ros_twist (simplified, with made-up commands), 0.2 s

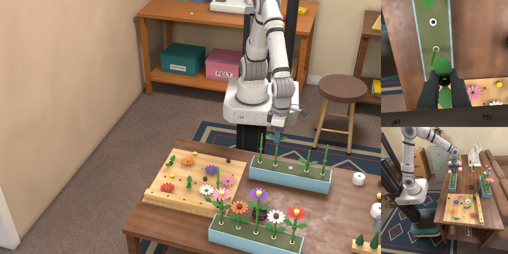R 512 125 216, -1 0 -100, 99 -14 -1, 14. Base. Camera 1943 80 1279, -80 -16 -58, -18 98 -3

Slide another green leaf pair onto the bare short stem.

twist: {linear: {x: -0.051, y: 0.007, z: -0.030}, angular: {x: 0.00, y: 0.00, z: 0.00}}
gripper: {position: 0.010}
cmd_vel: {linear: {x: 0.000, y: 0.000}, angular: {z: 0.00}}
